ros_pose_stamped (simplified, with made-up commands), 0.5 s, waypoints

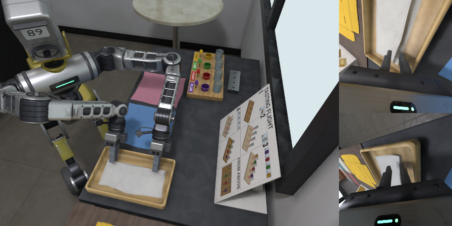R 408 33 816, 37 -43 -82, -54 62 -57, 22. L 545 151 817, 37 -43 -82, -54 62 -57, 22. Base. Camera 970 -106 1665, -55 41 -73, 59 81 1
right_pose: {position: {x: 0.4082, y: 0.0329, z: 0.8164}, orientation: {x: -0.336, y: 0.894, z: -0.278, w: 0.104}}
right_gripper: {position: 0.0225}
left_pose: {position: {x: 0.5448, y: 0.1508, z: 0.8172}, orientation: {x: -0.334, y: 0.893, z: -0.282, w: 0.104}}
left_gripper: {position: 0.0220}
base: {forward: 0.0000, left: 0.0000, turn_left: 0.000}

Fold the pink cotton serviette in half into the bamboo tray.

right_pose: {position: {x: 0.3612, y: 0.0767, z: 0.9032}, orientation: {x: -0.348, y: 0.921, z: -0.164, w: 0.061}}
left_pose: {position: {x: 0.4983, y: 0.1955, z: 0.9040}, orientation: {x: -0.346, y: 0.922, z: -0.163, w: 0.059}}
base: {forward: -0.0001, left: 0.0000, turn_left: 0.000}
